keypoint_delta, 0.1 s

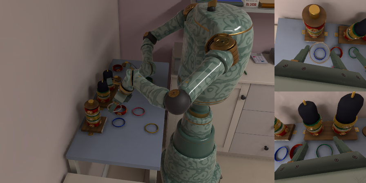R -100 822 1167, -77 64 -5, -6 0 100, 85. L -118 766 948, -47 87 14, 30 1 95, 71. Base. Camera 896, 0 58 81, 100 0 0

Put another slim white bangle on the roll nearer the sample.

R507509500504508505509508505 L495477551498501490504501509 B500500500
